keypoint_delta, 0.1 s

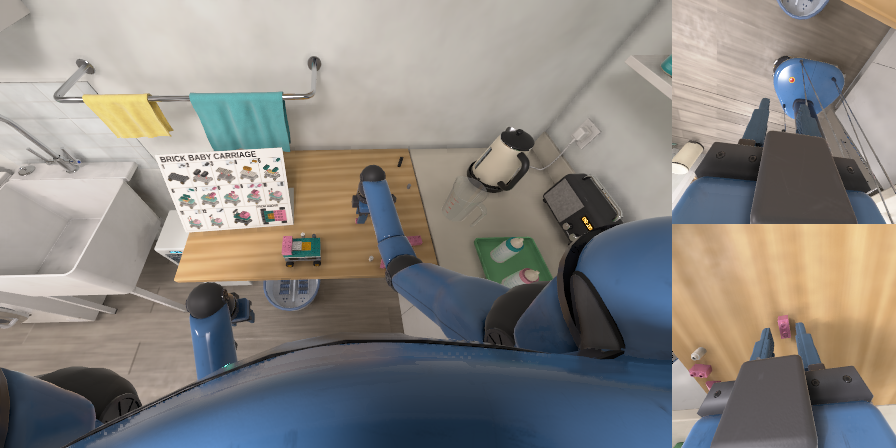R 96 789 508, -8 100 -1, -6 0 100, 34. L -271 742 123, 0 100 0, 98 0 17, 40. Base. Head -10 59. Camera 833, 0 86 51, 100 0 0

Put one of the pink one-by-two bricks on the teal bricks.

R499513500 L500500500 B500500500 E499500
